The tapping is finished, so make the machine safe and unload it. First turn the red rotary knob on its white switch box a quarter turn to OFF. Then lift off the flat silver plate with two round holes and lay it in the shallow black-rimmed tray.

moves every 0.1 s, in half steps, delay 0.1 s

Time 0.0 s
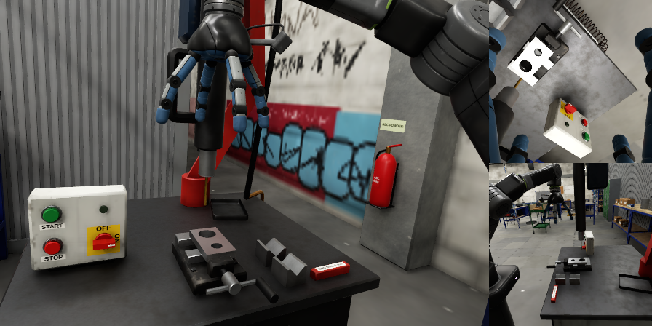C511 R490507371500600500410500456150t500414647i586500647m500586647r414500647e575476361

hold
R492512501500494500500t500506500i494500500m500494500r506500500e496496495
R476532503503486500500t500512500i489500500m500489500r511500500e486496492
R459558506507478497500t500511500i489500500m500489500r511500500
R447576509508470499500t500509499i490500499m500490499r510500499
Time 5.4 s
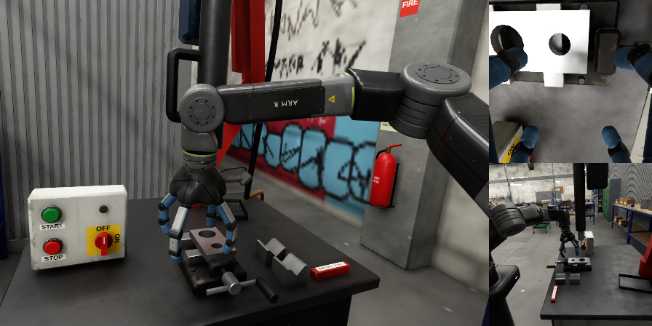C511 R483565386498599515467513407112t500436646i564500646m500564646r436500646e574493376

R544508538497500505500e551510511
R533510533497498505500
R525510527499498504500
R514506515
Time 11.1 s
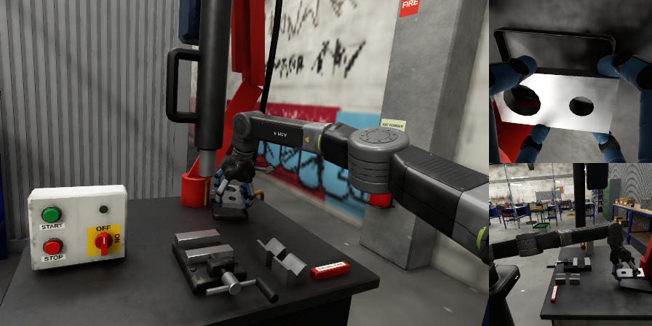C511 R496573475485593533442519421085t500446646i549496646m497548646r453503646e562520383

hold
hold
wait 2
R497506508505502496500
R497516515510502492500
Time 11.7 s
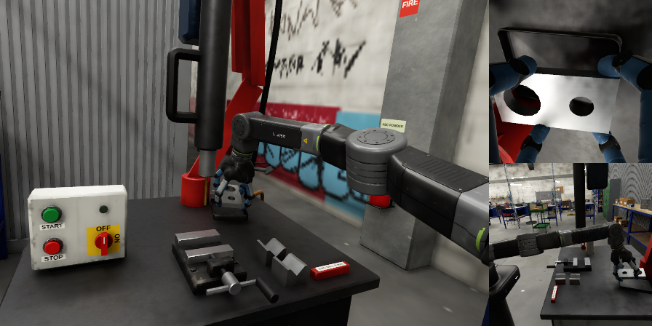C511 R495573476485593534442520421085t500446646i549496646m497548646r453503646e561521383

R495524518511502491500
R499524519511500491500
R496526512505500493500
R499526504501500496500
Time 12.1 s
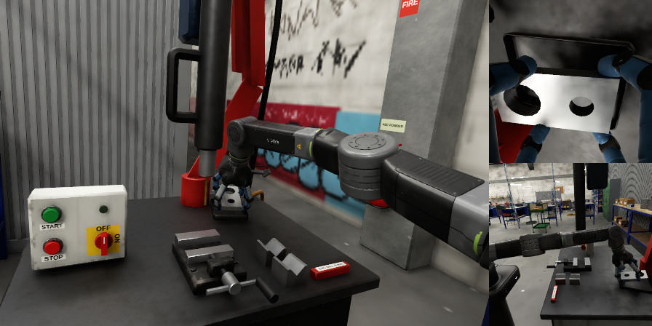C511 R495577479490591540442527423085t500446646i549496646m497548646r453503646e557524382

R503520492493500495500
R510512482490500498500
R511504474485500497500
R514502473485500497500
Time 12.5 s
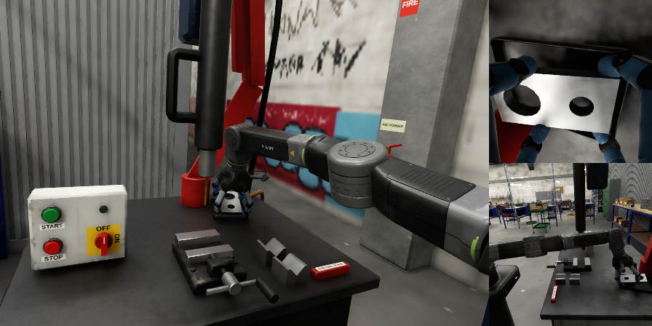C511 R495581479493593537443527422085t500446646i549496646m497548646r453503646e554527381

R509504477487500498500
R509506484490500498500
hold
R501504496
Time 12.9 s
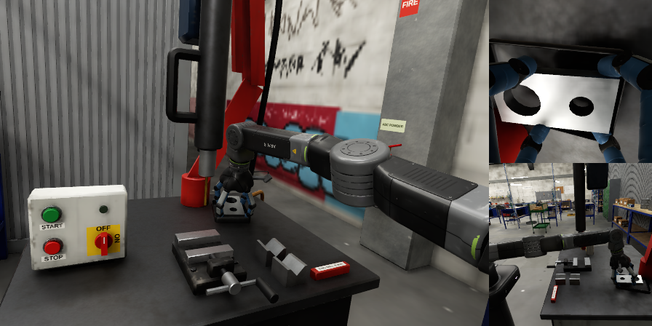C511 R498582474494596529443521420085t500446646i549496646m497548646r453503646e554526381

hold
hold
hold
R500498500
hold
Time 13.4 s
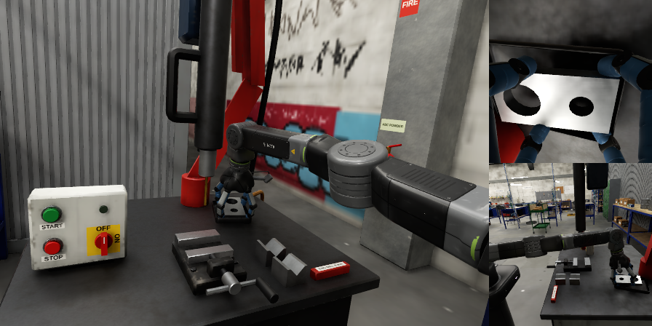C511 R498582473495596528443520420085t500446646i549496646m497548646r452503646e553527381

hold
hold
R499500502500500500500t499514499i475512494m511479495r521489495
Rt500506500i490503499m506492499r508494499
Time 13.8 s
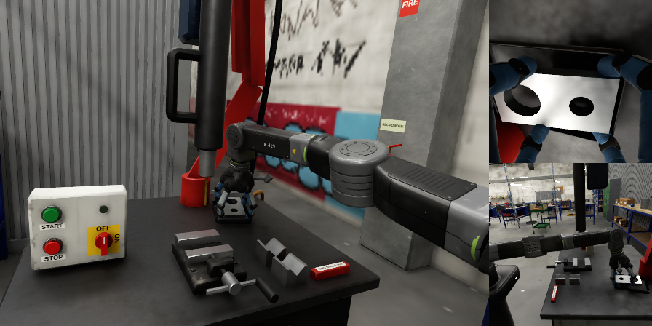C511 R498582473495596528443520420085t500446646i549496646m497548646r453503646e554526381

Rt500499500i501500500m500501500r499500500
hold
Rt500498500i502501500m501502500r498499500
Rt500498500i502501500m501502500r498498500
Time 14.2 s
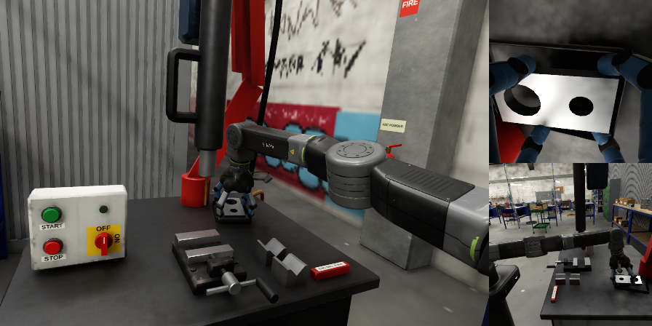C511 R498582473495596527443520420089t500445647i550495647m495549646r451505646e553527381

Rt500495500i505501500m502505500r495499500
Rt500495500i511503500m503511500r490498500
Rt500497500i512504500m504512500
Rt500499500i512504500m505511500r494498500
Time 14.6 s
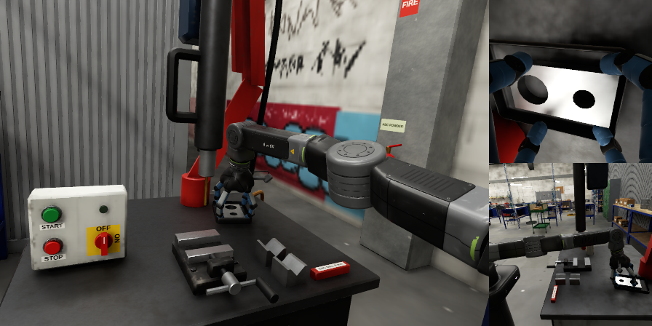C511 R498582474495596528443520420097t500440647i553497647m496553646r446502647e553527381

Rt500501500i510504499m504509499
R498494499i509503499
R498480499502500501500
R500460497m500505500
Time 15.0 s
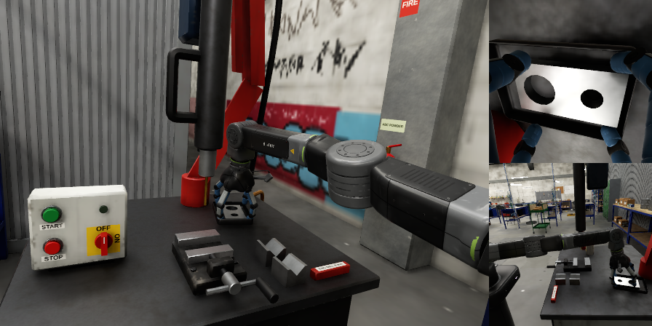C511 R498581474495596528443520420105t500440647i561502646m502561646r441500647e552527380

R502442497503500502500i501499500m499503500
R506436485i497498500m498498500
R516436474i495498500m498495500
R520444465498500499500
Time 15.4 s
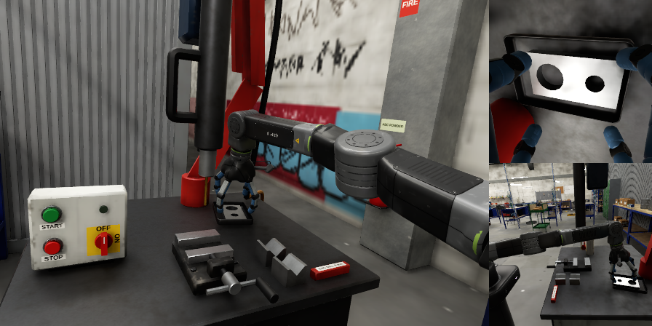C511 R498572473494595529443521420108t500441647i565501646m501565646r440500647e557521382

R519450467i497499501m499497501
R514458470497500500500
R512466476497500500500
R508480486i499500500m500499500
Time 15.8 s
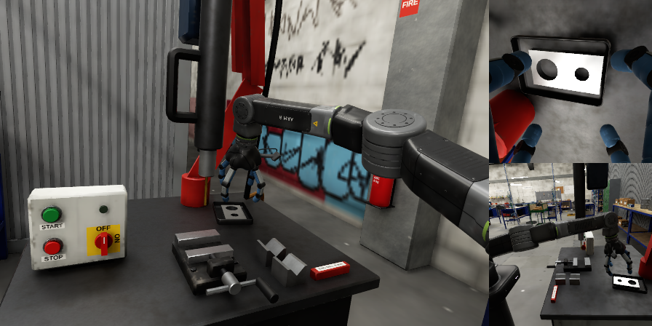C511 R502562467494596529443521420104t500440647i560500647m500561647r440500647e568512383

R505490493
hold
hold
hold
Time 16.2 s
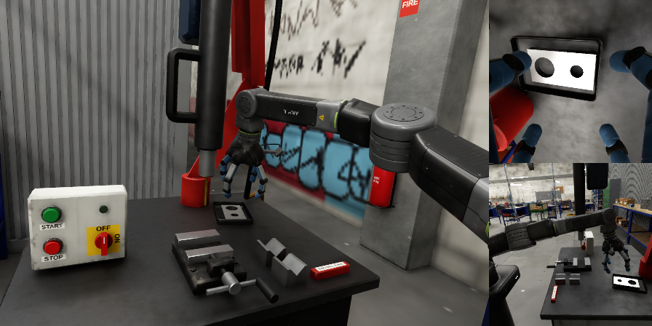C511 R503560465494596528443520420104t500440647i560500647m500560647r440500647e571509383

hold
hold
hold
hold
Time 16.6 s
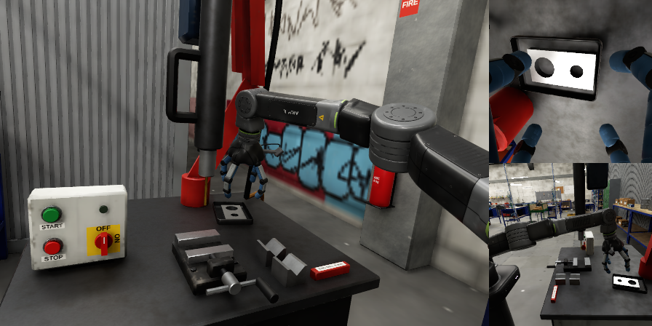C511 R503560465494596528443520420103t500440647i559500647m500560647r440500647e570509383

hold
hold
hold
hold
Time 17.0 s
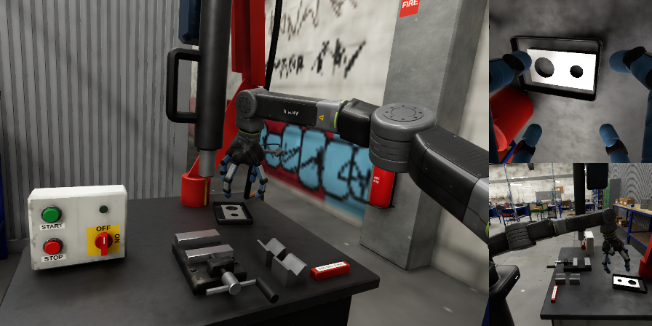C511 R503560465494596528443520420103t500440647i559500647m500560647r440500647e570509383

done
